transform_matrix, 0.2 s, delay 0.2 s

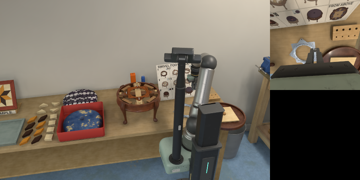R 512 -167 148, 0 1 -100, -2 -100 -1, 8. Base. Camera -1094 515 1224, 84 -11 -53, -16 -99 -5
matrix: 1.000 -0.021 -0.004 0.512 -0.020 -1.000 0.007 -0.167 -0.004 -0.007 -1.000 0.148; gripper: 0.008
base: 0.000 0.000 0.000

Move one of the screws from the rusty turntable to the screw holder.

matrix: 1.000 -0.021 0.000 0.522 -0.021 -1.000 0.004 -0.258 0.000 -0.004 -1.000 0.103; gripper: 0.000
